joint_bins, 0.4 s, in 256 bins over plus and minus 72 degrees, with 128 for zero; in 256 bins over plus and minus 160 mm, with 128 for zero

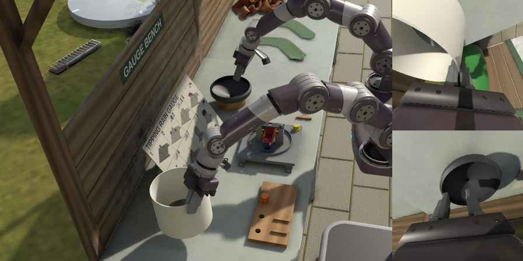R joints 7 35 25 67 -1 33 2, 616 -261 125, 33 -5 -94, 15 99 0, 39. L joints 31 42 9 65 -12 38 25, 571 530 201, 32 35 -88, -74 67 0, 8. Torso joints 720. Base. Camera 172 1397 1274, 29 -71 -64, -95 -29 -11

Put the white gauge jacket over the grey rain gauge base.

128 128 128 128 128 128 128 105 125 93 133 158 136 126 114 1 128 128 128 128
